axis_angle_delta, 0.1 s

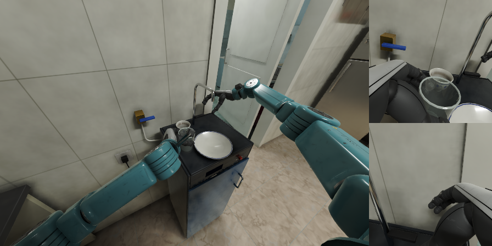R 675 -391 92, 5 70 -71, 100 1 8, 81, tips 15 -1 125, 21 94 126, 4 94 126. L 516 -183 66, 25 -77 -59, -95 -31 0, 56, tips 15 -11 124, 21 -82 125, 4 -82 125. Camera 174 -34 416, 75 -31 -59, -39 -92 0

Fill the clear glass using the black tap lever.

right position: 0.0 0.0 0.0; gripper: 7.5; thumb: 0.0 0.5 0.0; index: 0.0 -0.5 0.0; middle: 0.0 -0.5 0.0
left position: 0.0 0.0 0.9; gripper: 4.1; thumb: 0.2 -2.7 -0.5; index: -0.1 1.8 -0.3; middle: 0.0 1.0 -0.2
